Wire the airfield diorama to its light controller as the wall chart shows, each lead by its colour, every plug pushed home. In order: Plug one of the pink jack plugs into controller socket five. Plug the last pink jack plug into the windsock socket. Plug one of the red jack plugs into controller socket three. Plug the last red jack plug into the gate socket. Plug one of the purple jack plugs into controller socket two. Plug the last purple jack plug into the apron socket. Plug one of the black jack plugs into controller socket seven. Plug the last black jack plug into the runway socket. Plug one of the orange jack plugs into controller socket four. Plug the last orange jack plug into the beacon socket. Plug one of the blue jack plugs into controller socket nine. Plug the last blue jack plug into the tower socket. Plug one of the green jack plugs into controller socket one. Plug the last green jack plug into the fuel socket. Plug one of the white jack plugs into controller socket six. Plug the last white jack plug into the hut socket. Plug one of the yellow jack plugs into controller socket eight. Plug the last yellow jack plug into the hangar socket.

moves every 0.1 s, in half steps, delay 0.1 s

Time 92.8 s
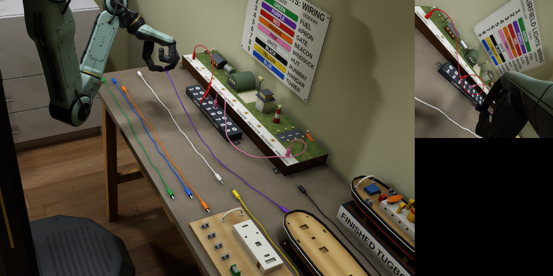C537 R476685590525589462594488533000t522544628i525566631m508554576r487552567e412696541

R426502577499482492500
R424502579495482491500
R422502578491480490500
R439500561484480489500
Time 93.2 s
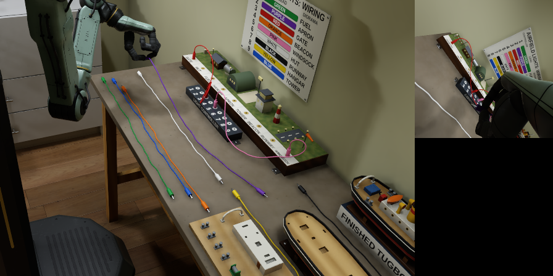C537 R462685605535586464588482544000t522544628i525566631m508554576r487552567e410695544

R466500531471482489500
R511502510465484488500
R557502499466484486500
R590500497468486487500
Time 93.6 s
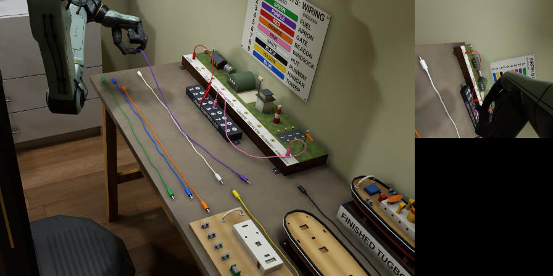C537 R455684613549574454579485559000t522544628i525566631m508554576r487552567e408695549

R608502500472486483500
R613504501475484482500
R613504501477482480500
R615504503481480479500
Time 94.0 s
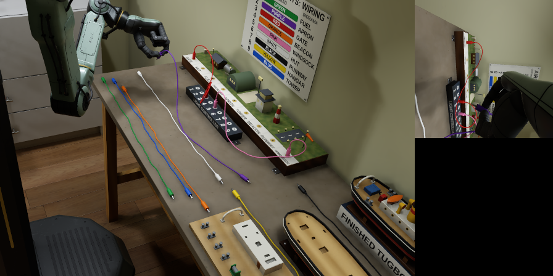C537 R478684612562555444571491570000t522544628i525566631m508554576r487552567e411695548

R615508503484480477500
R613522505484478475500
R607536504484476475500
R577558501487480480500
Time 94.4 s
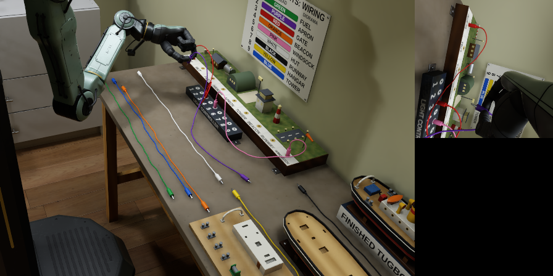C537 R505686613577536447559492580000t522544628i525566631m508554576r487552567e414695544

R541578499494488485500
R514578498497494491500t505516493i504484489
R502568498499498496500
R500550500500500498500
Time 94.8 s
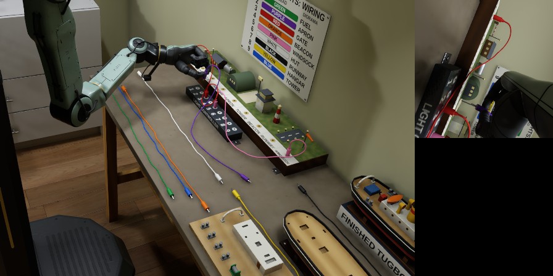C537 R516700613584523451552492585000t522544628i525566630m508554576r487552567e414696539

R500534500
R498520502500500500500
hold
R500500500
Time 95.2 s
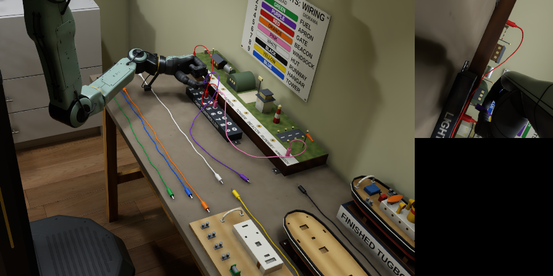C537 R516708613584522451552491585000t524544628i525566630m508554576r487552567e413696538

hold
hold
hold
R500502500495500503500
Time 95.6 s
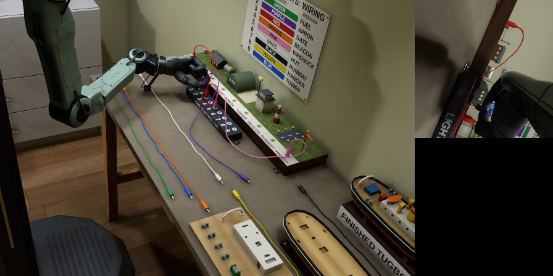C537 R516708613584522451552491585000t524544628i525566630m508554576r487552567e413696538

R502506500490500509500
R502508500493500507500t502515493
R502510500
R500510500498502500500
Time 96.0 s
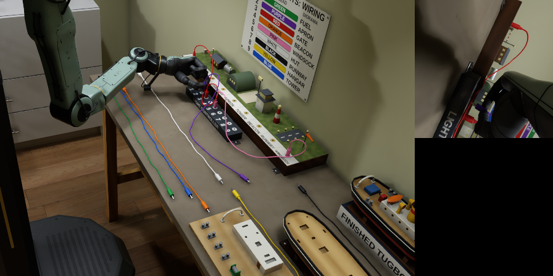C537 R516710613583523450552498585000t523544628i525566630m508554576r487552567e414696539

R500508500
R500508500
R502508500
R500506500502500502500
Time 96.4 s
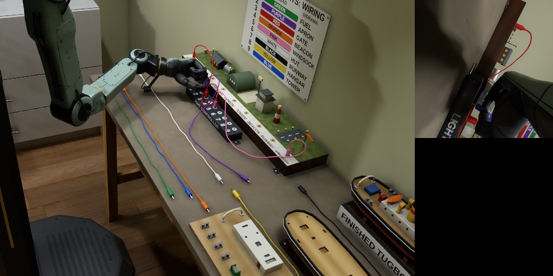C537 R516711613583522449553498585000t523544628i525566631m508554576r487552567e414696540

R494506499
R492506499502500502500
R494506501501500504500
R495506505501500504500
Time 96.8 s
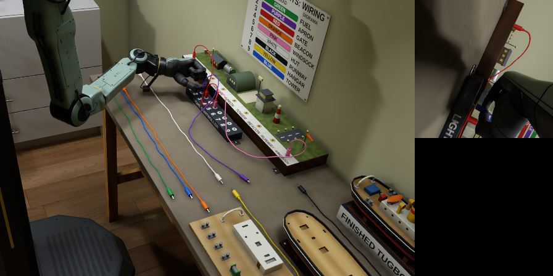C537 R516712613583525449553498585000t523544628i525566631m508554576r487552567e414696539

R493506505503500505500
R491508503503498507500
hold
hold
